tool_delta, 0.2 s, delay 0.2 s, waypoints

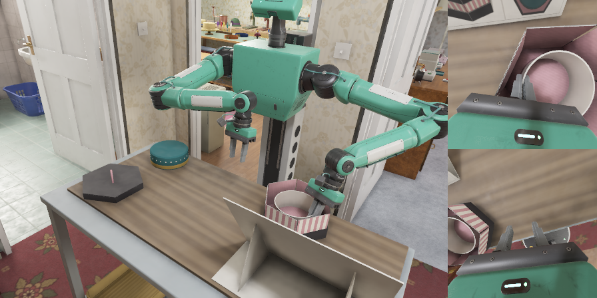R 71 582 1021, -7 99 -12, -70 4 71, 42. L 309 680 798, -34 91 -24, -57 0 82, 4. Base. Camera 753, 2 48 88, 100 -4 0

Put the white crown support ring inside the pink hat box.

R499500500500499501500 L501502496499501501496 B500499500
